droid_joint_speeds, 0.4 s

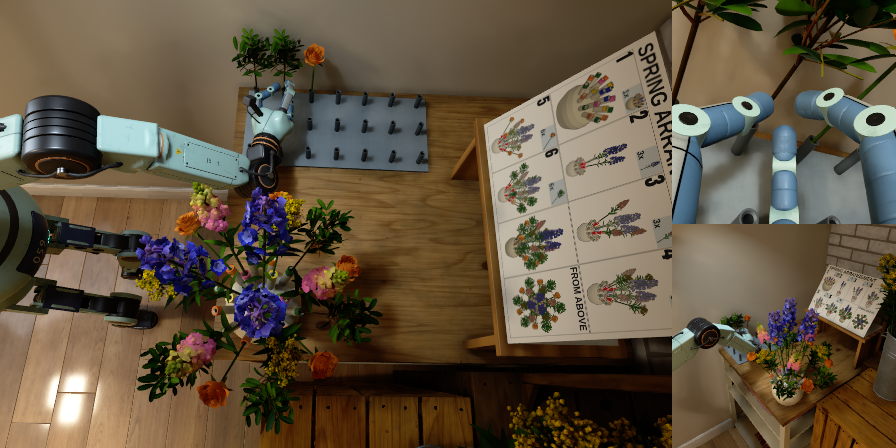R joints -9 56 72 -81 -71 134, 615 347 99, 18 98 -12, 98 -18 -4, 18, tips 0 -16 146, 15 8 147, -15 9 147. Torso joints 204. Base. Camera 709 -272 955, 4 32 -95, 100 1 4

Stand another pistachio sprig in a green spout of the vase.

[-0.09, 0.07, -0.12, 0.06, 0.06, -0.03, 0.88, 0.000, 0.000, 0.000, 0.000, 0.000, 0.000, 0.000, 0.000, 0.000, 0.000, 0.000, 0.000, 0.000]
